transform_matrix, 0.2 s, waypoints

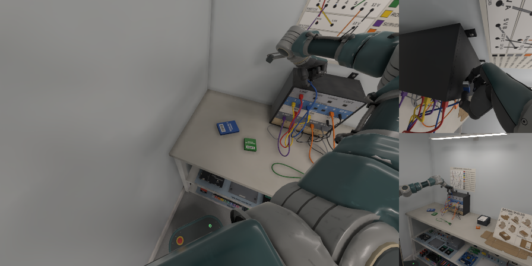R 409 -651 259, -62 -18 -76, 27 -96 1, 0, tips 17 36 106, 20 55 109, 6 45 63, -10 43 56, -22 42 51. Base. Camera 120 -33 631, 53 -21 -82, -37 -93 0
matrix: 0.737 0.265 -0.622 0.409 0.197 -0.964 -0.177 -0.651 -0.647 0.008 -0.762 0.259; gripper: 0.000; thumb: 0.017 0.036 0.106; index: 0.020 0.055 0.109; middle: 0.006 0.045 0.063; ring: -0.010 0.043 0.056; little: -0.022 0.042 0.051
base: 0.000 0.000 0.000

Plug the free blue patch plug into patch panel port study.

matrix: 0.736 0.265 -0.622 0.409 0.198 -0.964 -0.177 -0.651 -0.647 0.008 -0.762 0.258; thumb: 0.018 0.041 0.103; index: 0.020 0.049 0.105; ring: -0.010 0.043 0.055; little: -0.021 0.041 0.052
